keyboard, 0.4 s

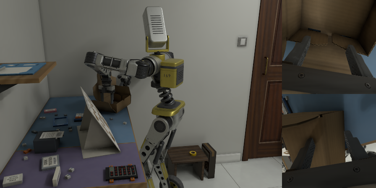R -176 598 2070, -40 67 -62, 16 72 67, 57. L -252 605 1816, -1 100 0, 91 1 -40, 68. Base. Camera 685, 0 29 96, 100 1 0

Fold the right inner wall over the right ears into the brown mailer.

R> a10 f7 s35 L> z2
